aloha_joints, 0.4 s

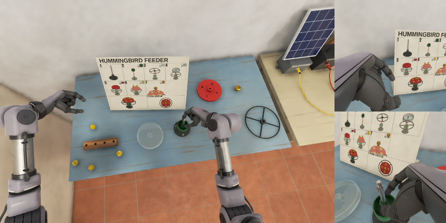R joints -4 -2 109 30 -75 9, 437 -132 102, -15 58 -80, 99 8 -13, 10, tips 15 29 124, 22 63 125, 5 45 62, -12 43 56, -28 40 51. L joints 13 32 101 61 -74 23, 537 312 226, -9 -62 -78, -99 0 11, 20, tips 15 -22 124, 23 -71 125, 5 -44 75, -11 -40 66, -27 -38 60. Torso joints 618. Base. Camera 215 -8 855, 36 -5 -93, -15 -99 0
[0.234, 0.556, 1.756, 1.062, -1.295, 0.404, 0.21, 0.015, -0.022, 0.124, 0.023, -0.071, 0.125, 0.005, -0.044, 0.075, -0.011, -0.040, 0.066, -0.027, -0.038, 0.060, -0.062, -0.038, 1.894, 0.525, -1.302, 0.156, 0.11, 0.015, 0.029, 0.124, 0.022, 0.063, 0.125, 0.005, 0.045, 0.062, -0.012, 0.043, 0.056, -0.028, 0.040, 0.051, 0.618, 0.000, 0.000, 0.000]

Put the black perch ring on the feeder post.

[0.233, 0.557, 1.757, 1.062, -1.294, 0.404, 0.21, 0.015, -0.023, 0.124, 0.023, -0.071, 0.126, 0.005, -0.044, 0.075, -0.011, -0.040, 0.066, -0.027, -0.037, 0.060, -0.155, 0.201, 2.007, 0.614, -1.181, 0.402, 0.31, 0.015, 0.016, 0.124, 0.023, 0.077, 0.125, 0.005, 0.044, 0.072, -0.012, 0.040, 0.064, -0.027, 0.038, 0.058, 0.618, 0.000, 0.000, 0.000]
